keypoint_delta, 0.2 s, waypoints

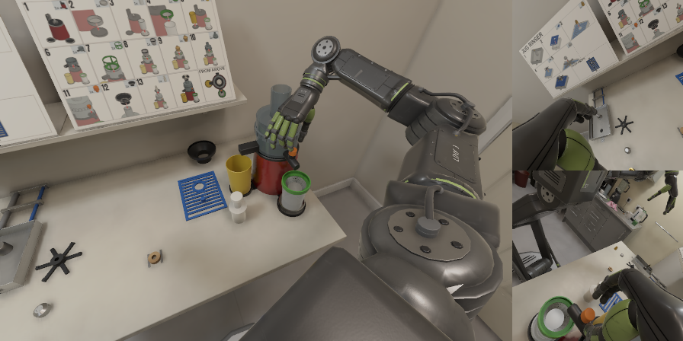R 109 354 453, -1 100 -10, -70 -8 -71, 39, tips 13 21 124, 21 75 126, 4 75 125, -13 109 120, -32 117 93. L -401 183 95, 0 100 0, 64 0 -77, 96, tips 15 12 123, 21 -106 124, 4 -106 125, -13 -107 122, -28 -104 102. Base. Head -40 46. Camera 606, 0 72 70, 100 0 0

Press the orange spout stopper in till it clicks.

R504489494495501514489502507t502499500i500500500m500499500r501466501l504461516 L500500500501500500499500499 B500500500 E502497
